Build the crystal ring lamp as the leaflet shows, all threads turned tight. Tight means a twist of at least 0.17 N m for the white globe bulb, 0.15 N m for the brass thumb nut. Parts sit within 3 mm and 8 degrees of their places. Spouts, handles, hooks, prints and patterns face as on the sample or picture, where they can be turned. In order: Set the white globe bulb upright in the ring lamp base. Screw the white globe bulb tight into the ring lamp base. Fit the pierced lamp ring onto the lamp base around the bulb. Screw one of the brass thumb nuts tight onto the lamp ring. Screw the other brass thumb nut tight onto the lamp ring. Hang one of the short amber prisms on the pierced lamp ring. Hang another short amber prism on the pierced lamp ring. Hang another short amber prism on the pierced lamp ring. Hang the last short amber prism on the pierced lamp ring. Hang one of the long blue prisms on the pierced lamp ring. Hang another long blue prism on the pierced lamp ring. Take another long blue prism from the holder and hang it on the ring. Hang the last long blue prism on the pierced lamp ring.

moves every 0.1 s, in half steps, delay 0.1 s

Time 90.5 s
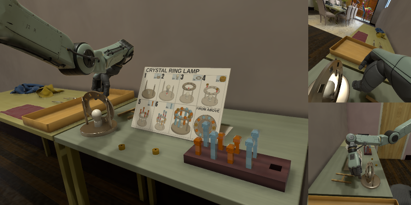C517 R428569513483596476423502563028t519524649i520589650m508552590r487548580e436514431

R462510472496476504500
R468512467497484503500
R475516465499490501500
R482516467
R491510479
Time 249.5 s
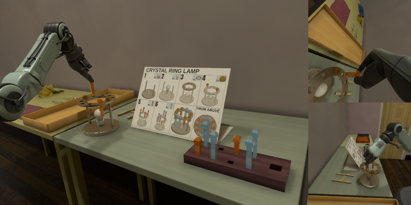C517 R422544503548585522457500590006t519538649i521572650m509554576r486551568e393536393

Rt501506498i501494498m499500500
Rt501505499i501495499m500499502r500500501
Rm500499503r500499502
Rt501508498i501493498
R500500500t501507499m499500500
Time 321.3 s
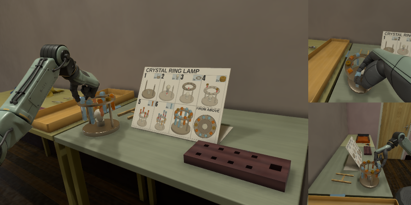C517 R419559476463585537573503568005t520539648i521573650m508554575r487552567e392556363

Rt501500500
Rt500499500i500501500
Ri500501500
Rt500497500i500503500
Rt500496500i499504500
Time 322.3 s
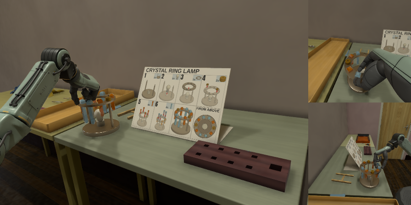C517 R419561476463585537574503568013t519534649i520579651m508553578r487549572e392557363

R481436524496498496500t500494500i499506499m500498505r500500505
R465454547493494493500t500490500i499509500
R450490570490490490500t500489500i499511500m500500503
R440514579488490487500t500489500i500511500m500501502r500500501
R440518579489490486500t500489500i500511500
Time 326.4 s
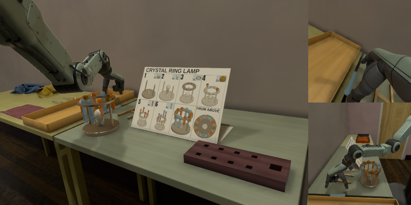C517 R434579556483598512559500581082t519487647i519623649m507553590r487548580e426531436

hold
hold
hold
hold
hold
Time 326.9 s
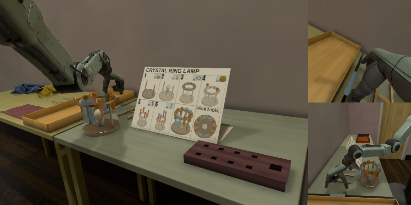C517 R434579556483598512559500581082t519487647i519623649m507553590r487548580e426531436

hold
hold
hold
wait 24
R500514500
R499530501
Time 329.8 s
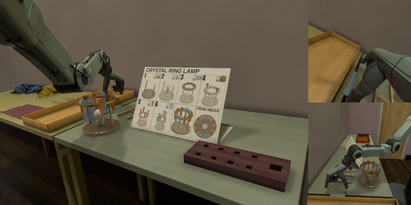C517 R434579556483598512559500581082t519487647i519623649m507553590r487548580e426531436

R499548501
R499556501
R497548500
R499532501
R500524500
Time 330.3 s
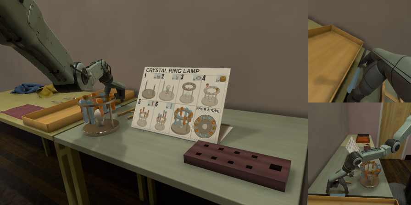C517 R434590556483598512559501581082t519487647i519623649m507553590r487548580e426530437

R501522499
R500522500
R500518500
hold
hold
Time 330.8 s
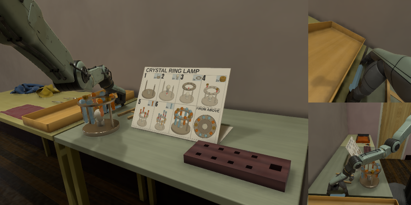C517 R434598557483598512559500581082t519487647i519623649m507553590r487548580e426529438

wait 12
Rt501500500
hold
hold
hold
Rt499500500
Ri500503499
hold
hold
Ri501500500
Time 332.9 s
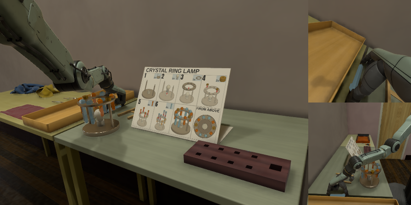C517 R434598557483598512559500581083t520487647i519625648m507553590r487548580e426529437

Ri500499500
hold
hold
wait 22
R499502499t500508502i500492502
hold
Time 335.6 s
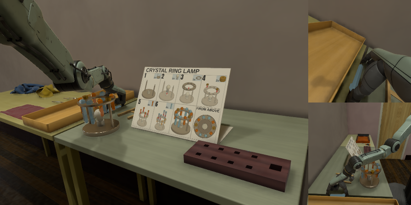C517 R434598557483598512559500581082t519487647i519625648m507553590r487548580e426529437

Rt500512503i500488503m500500498r500500498
Rt500515503i500487503m501500496r500500496
Rt500515502i500486502
Rm500500496r500500496
Rm500500496r500500497
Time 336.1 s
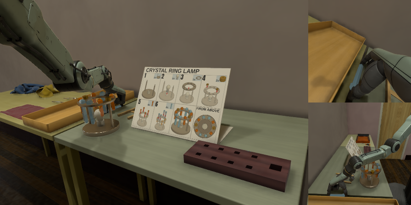C517 R434598556483598512559500581071t520494649i519617650m508553586r487548576e426530437

Rm500500496r500500497
Ri501488502m500500496r500501497
hold
Rm500500496r500501497
R500492500
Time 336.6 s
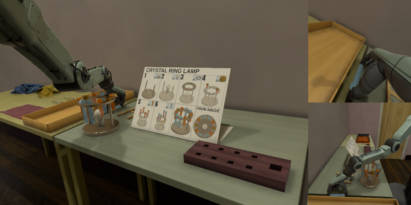C517 R434598556483598512559500581071t520494649i520616650m508553580r487549572e426530437

R500482500m500500497r500501497
R500476500m500501498
R500474500
R500474500m500501499r500501499
R500478500
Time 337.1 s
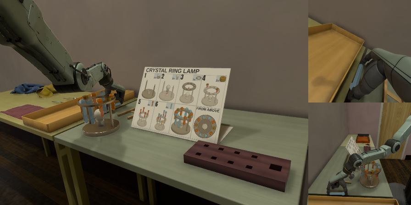C517 R434593556483598512559500581071t519495649i520616650m508554576r487551568e426531436

R500488500
hold
hold
R500478500
R500452500
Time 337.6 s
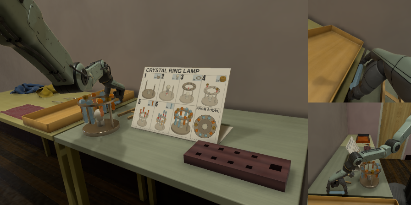C517 R434590556483598512559500581071t519495649i520616650m508554576r487551567e426531436

R500426500
R500406500
R501394501
R501390501
R500390500
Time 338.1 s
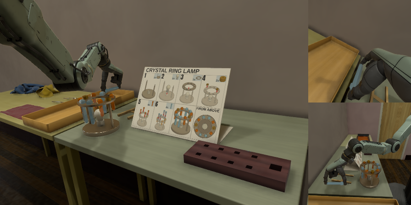C517 R434569556483598513559500581071t519495649i520616650m508554576r487551567e426530437

R500390500
R500392494
R503400483497500497500
R512440449493500493500
R520480417490498490500
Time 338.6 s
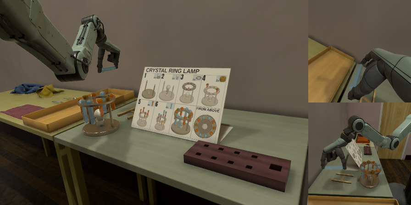C517 R435538553485598512559499581071t519495649i520616650m508554576r487551567e426522443

R524510401490498490500
R526522400490500487500
R524528399488500487500
R523528397488498487500
R524528399489498488500
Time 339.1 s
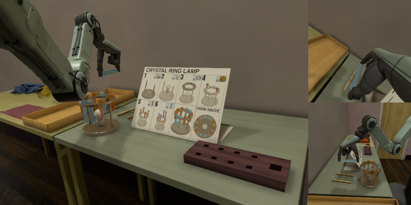C517 R441542526496600504559499581071t519495649i520616650m508554576r487551567e426537431

R526528397489500488500t502513502i500487502
R527526399488500487500
R524528399488500487500
R524528399489500486500
R527528399489500486500
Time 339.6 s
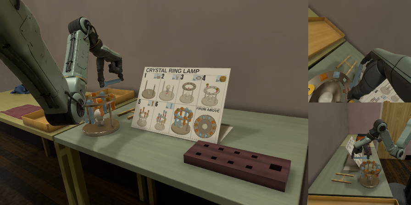C517 R449549497508600496558499582071t521495649i519616650m508554576r487551567e426551413

R532530400488500487500
R534532403488500487500t499513502
R540534406488498487500
R546536409489500486500
R553538413490500487500
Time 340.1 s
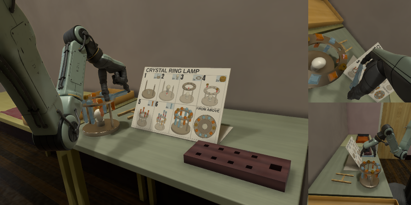C517 R459557470520597487557499582071t520495649i519616650m508554576r487551567e427561392

R559538418490500487500
R564538425489500486500
R566540430489500486500
R572542436490500487500
R577544439492500486500
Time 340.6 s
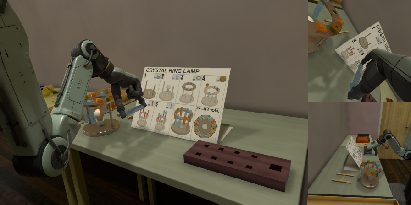C517 R477568448532592479557500582071t520495649i519616650m508554576r487551567e426566370

R577544442492500486500
R577544442490498487500
R575548445492498486500
R567556449492500486500
R543566467
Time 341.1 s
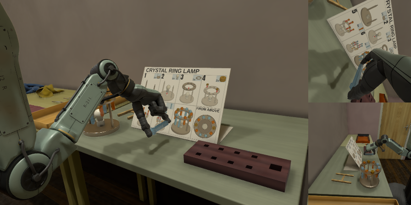C517 R496579433542587472556500583071t520495649i519616650m508554576r487551567e421566355

R520572486499500496500
R506558497
R500536500
R499522501
R499516501
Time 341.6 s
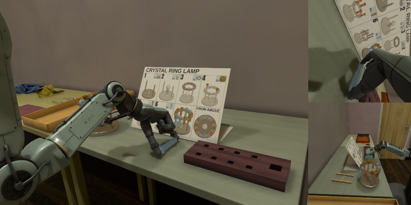C517 R503594428545584470556499583071t520495649i519616650m508554576r487551567e417566349

R499508501
hold
hold
R500502500t500510502i501491502
Rt500503501i500497501
Rt501500500i499500500
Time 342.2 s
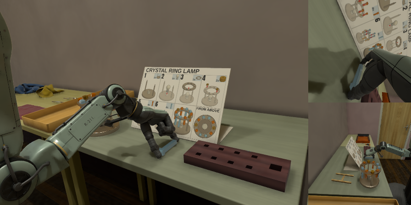C517 R503597429545584470556499583072t519495649i520616650m508554576r487551567e416566349

Rt501499500i499500500
Rt501499500
Rt501499500i501501500
Rt501497500i501502500
Rt501494498i501507498m500499504r500499503
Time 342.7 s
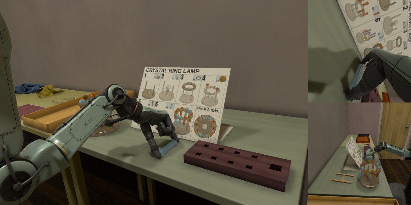C517 R503597429545584470556499583075t519493649i519618650m508554576r487551567e416566349

Rt500494498m500500507r500497507
Rt500496499i500503499m500500507r500497508
Rt500499500m500500507r500498507
Rt500501500m500499506r500500505
Rm500499505r500500504
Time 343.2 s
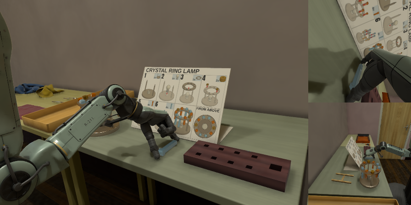C517 R503597429545584470556499583083t520486647i520622649m508554583r487548575e416566349

hold
Rm500500502r500500501
hold
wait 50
R500480500
R501458501499498499500t500507502i500498501
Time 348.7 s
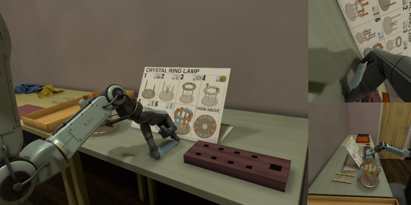C517 R503597429545584470556499583082t520487647i520624649m508553590r487548580e416566349

R506442503499492499500t500511502i500495501
R507438504499484499500t500513501i500492501
R513454507499476496500t499512500i499490500
R517478509497470494500t499510500i499490500
R517490509496466493500t500510500i500490500
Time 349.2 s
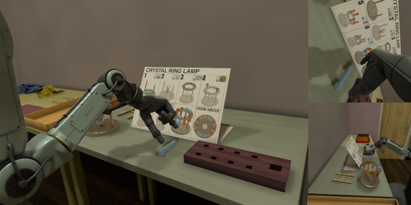C517 R504584430549583474548499588066t520499649i520616650m508553590r487548580e418566352

R515494507497466494500t500511500i500490500
R511498503497466494500t500511500i500489500
R507498499499464493500t500510500i500489500
R502498493499464493500t500509500i500489500
R496498490500466494500t500509500i500489500
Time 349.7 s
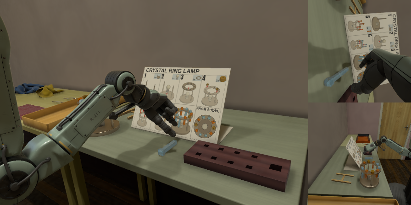C517 R509581432561579492514500599039t519517649i519598650m508553590r487548580e416566352

R493498487500466494500t500509500i500489500
R489498483502466493500t500509500i501489500
R485500481502466493500t500508500i500494500
R483500480500466494500t500503500i500495500
R485500479500466494500i500498500
